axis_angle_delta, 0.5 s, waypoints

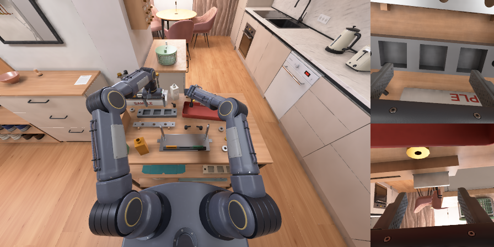R 822 -50 68, 79 0 -61, 1 100 0, 72. L 650 200 97, 0 0 -100, -1 100 0, 110. Base. Head 0 53. Camera 49 1 683, 60 0 -80, 0 -100 0

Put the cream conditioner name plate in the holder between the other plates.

right position: 3.0 0.0 -2.8; rotation: 0.09 1.00 0.00 0.4
left position: 0.0 0.0 0.0; rotation: 0.88 0.46 0.11 0.1
base: 0.0 0.0 0.0
head: 0.1 0.0
